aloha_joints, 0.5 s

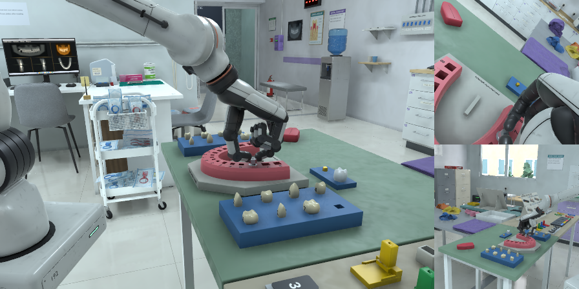R joints -9 -4 120 11 35 -40, 567 140 56, -1 0 -100, 90 43 -1, 0, tips 25 51 154, 26 81 157, 10 63 92, -14 59 82, -31 59 74. Torso joints 355. Base. Camera 571 -543 301, -12 95 -28, 99 12 -2
[-0.154, -0.068, 2.086, 0.200, 0.619, -0.705, 0.00, 0.025, 0.051, 0.154, 0.026, 0.081, 0.157, 0.010, 0.063, 0.092, -0.014, 0.059, 0.082, -0.031, 0.059, 0.074, 0.355, 0.000, 0.000, 0.000]

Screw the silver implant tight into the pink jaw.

[-0.289, -0.107, 2.132, -0.429, 0.579, 0.270, 0.00, 0.025, 0.057, 0.152, 0.027, 0.073, 0.153, 0.010, 0.064, 0.089, -0.014, 0.061, 0.080, -0.031, 0.060, 0.072, 0.355, 0.000, 0.000, 0.000]
